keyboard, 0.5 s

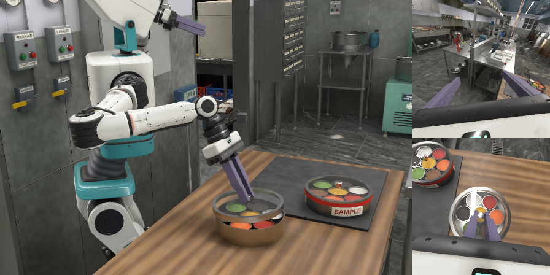R 93 537 1138, 41 88 -23, -49 0 -87, 19. L -21 183 1977, 93 35 -8, 1 -27 -96, 128. Base. Camera 637, -1 31 95, 100 3 0

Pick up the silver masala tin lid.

R> f11 x10
